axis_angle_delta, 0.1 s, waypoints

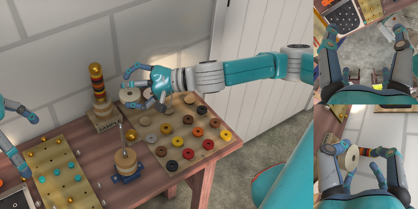R 561 -106 195, 85 44 -29, 51 -53 68, 56, tips 0 -48 123, 21 0 119, 0 21 119, -41 0 123. L 507 249 374, 0 0 -100, 0 -100 0, 126, tips 0 73 123, 73 0 123, 0 -73 123, -73 0 123. Camera 109 336 819, 42 -52 -74, -79 -61 -2

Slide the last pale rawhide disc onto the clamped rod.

right position: -3.6 6.1 4.8; rotation: 0.02 -0.01 1.00 16.2; gripper: 5.9; thumb: 0.0 0.6 0.0; index: 1.1 0.0 0.3; middle: 0.0 1.1 0.3; ring: 0.7 -0.2 -0.1
left position: 0.0 0.0 -0.1
